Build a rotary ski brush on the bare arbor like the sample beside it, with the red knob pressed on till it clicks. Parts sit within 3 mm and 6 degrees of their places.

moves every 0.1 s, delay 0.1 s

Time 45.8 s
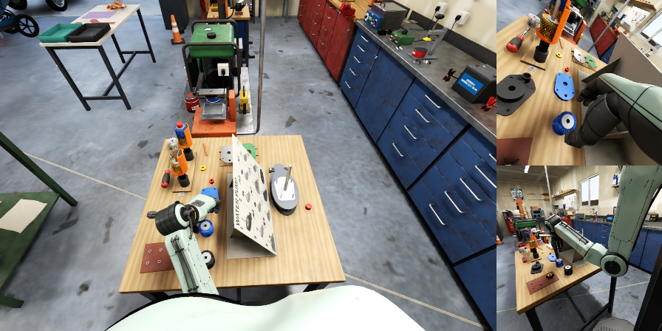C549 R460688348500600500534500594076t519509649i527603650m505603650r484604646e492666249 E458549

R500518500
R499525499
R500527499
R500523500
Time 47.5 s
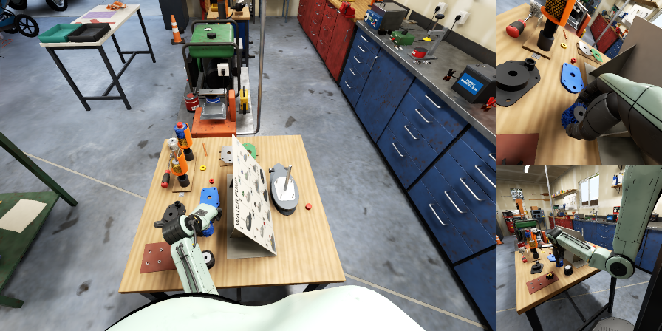C549 R460704348500600500534500594048t523523650i528590651m505590652r484604646e494667244 E458549

R500501500t500520497
Rt499522497
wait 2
R500495500
R500487500
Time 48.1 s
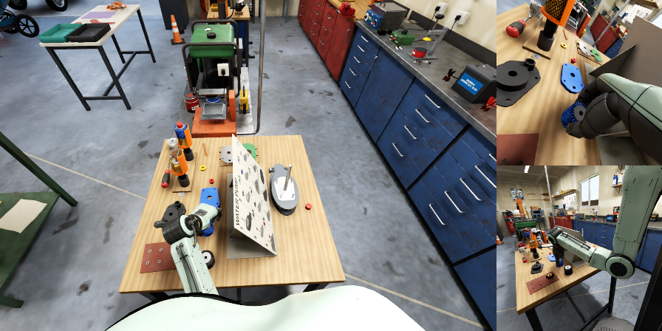C549 R460704348500600500534500594047t522525651i528591652m505591652r484604646e494667244 E458549

R499474501500498500500
R498463502500496500500
R496456508500494500500
R492453515500492500500
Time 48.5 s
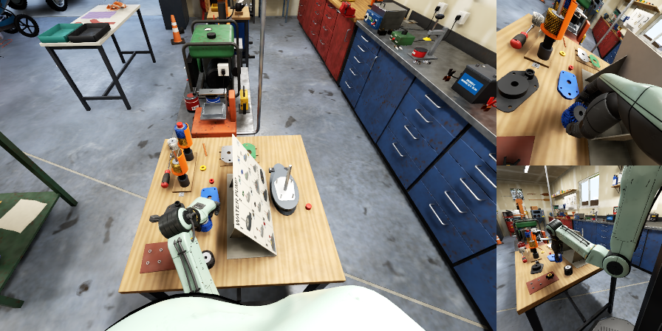C549 R459691349500600500530500596047t522524651i528591652m505591652r484604646e493667247 E458549

R487457523499491500500
R483462530499491500500
R481465534500491500500
R480467534500491500500
